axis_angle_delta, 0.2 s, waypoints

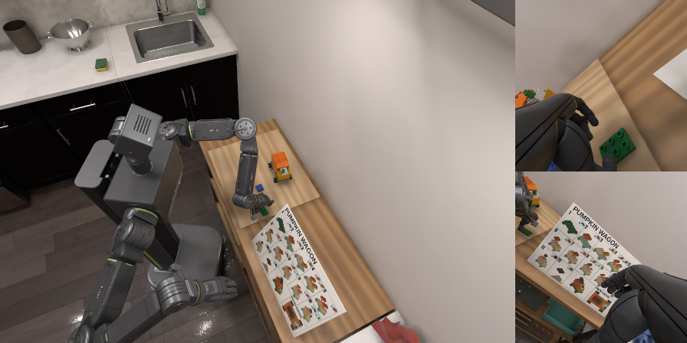R 359 -339 1151, 0 0 -100, 91 42 0, 81, tips 13 -10 103, 18 89 104, 3 90 105, -11 90 102, -24 88 86. L 478 90 860, 3 2 -100, -80 -59 -4, 27, tips 13 -12 91, 13 -66 91, 5 -37 62, -9 -34 55, -18 -33 50. Base. Camera 480 -496 2068, -4 55 -83, 99 10 2

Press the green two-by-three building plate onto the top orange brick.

right position: 0.0 0.0 0.0; thumb: 0.0 0.0 0.0
left position: -0.1 0.0 -2.4; gripper: 2.7; thumb: 0.0 0.0 0.0; index: 0.0 0.0 0.0; middle: 0.0 0.0 0.1; ring: 0.0 0.0 0.0; little: 0.0 0.0 0.1
base: 0.0 0.0 0.0
